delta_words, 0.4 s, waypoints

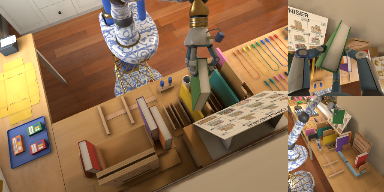R 136 586 354, 0 65 -76, -100 -1 -1, 30, tips 0 -35 146, 13 10 143, -14 10 142. Base. Camera 1129, -8 90 42, 100 9 0

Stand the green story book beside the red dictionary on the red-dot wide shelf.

R left 136 up 13 near 58 cw 2 close 15t500528488i502483496m499484496 B500500500
